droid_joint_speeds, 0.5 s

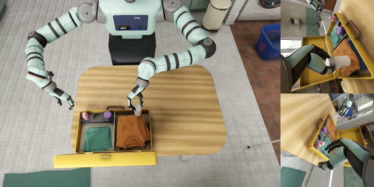R joints 47 73 -22 95 117 -80 -32, 564 -336 138, 30 -13 -94, 31 95 -3, 43, tips 12 12 104, 18 67 105, 3 67 105. L joints 95 48 -76 107 65 -68 38, 586 26 159, 52 23 -82, -45 89 -3, 26, tips 13 -19 105, 18 -58 105, 4 -57 105. Torso joints 192. Base. Camera 937 28 981, -46 2 -89, 2 100 1

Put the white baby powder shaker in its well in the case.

[0.00, 0.00, 0.00, 0.00, 0.00, 0.00, 0.00, 0.47, 0.000, 0.000, 0.000, 0.000, 0.000, 0.000, 0.000, 0.000, 0.000, 0.11, -0.47, -0.01, -0.35, 0.00, -0.15, 0.13, 0.86, 0.002, -0.007, -0.002, 0.001, 0.002, 0.000, 0.000, 0.002, -0.001, 0.000, 0.000, 0.000, 0.000]
